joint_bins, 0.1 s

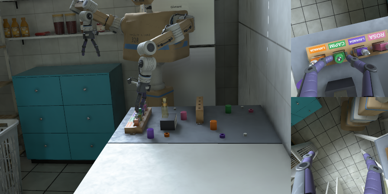R joints 132 42 -105 126 -83 32 82, 308 -269 307, 0 0 -100, 0 100 0, 126, tips 0 -74 146, 0 74 147. L joints 87 23 -108 40 -65 25 131, 530 296 88, 7 -25 -97, -95 -32 1, 34, tips 0 26 146, 0 -25 147. Torso joints 565. Base. Camera 1704 1317 581, -74 -61 -27, -62 78 -7

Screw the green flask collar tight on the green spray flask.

128 128 128 128 128 128 128 255 128 128 128 128 128 128 131 118 120 121 123 126 131 62 128 125 127 128 130 127 128 128 128 128
